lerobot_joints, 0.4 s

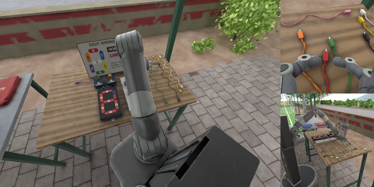R joints 23 47 -19 98 11 -7 94, 637 -495 840, 44 -55 -71, -71 -70 11, 24, tips 0 -25 158, 30 123 159, 0 23 160, -30 122 159. Torso joints 698. Base. Head -41 53. Camera -3 108 1560, 46 -39 -80, -65 -76 0
{"j1.pos": 22.8, "j2.pos": 47.0, "j3.pos": -18.8, "j4.pos": 97.9, "j5.pos": 11.2, "j6.pos": -6.9, "j7.pos": 94.4, "grip.pos": 16, "thumb_x.pos": 0.0, "thumb_y.pos": -24.9, "thumb_z.pos": 157.9, "index_x.pos": 30.3, "index_y.pos": 122.9, "index_z.pos": 158.6, "middle_x.pos": 0.0, "middle_y.pos": 22.8, "middle_z.pos": 160.1, "ring_x.pos": -30.3, "ring_y.pos": 122.4, "ring_z.pos": 159.1, "t1.pos": 698.4, "forward.pos": 0.0, "left.pos": 0.0, "turn_left.pos": 0.0, "pan.pos": -40.5, "tilt.pos": 52.9}

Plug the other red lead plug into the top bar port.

{"j1.pos": 21.6, "j2.pos": 47.8, "j3.pos": -20.1, "j4.pos": 98.0, "j5.pos": 8.1, "j6.pos": -7.8, "j7.pos": 98.9, "grip.pos": 16, "thumb_x.pos": 0.0, "thumb_y.pos": -25.5, "thumb_z.pos": 158.2, "index_x.pos": 30.3, "index_y.pos": 125.0, "index_z.pos": 156.7, "middle_x.pos": 0.0, "middle_y.pos": 22.5, "middle_z.pos": 160.0, "ring_x.pos": -30.3, "ring_y.pos": 125.6, "ring_z.pos": 155.9, "t1.pos": 698.3, "forward.pos": 0.1, "left.pos": 0.0, "turn_left.pos": 0.0, "pan.pos": -40.5, "tilt.pos": 52.9}
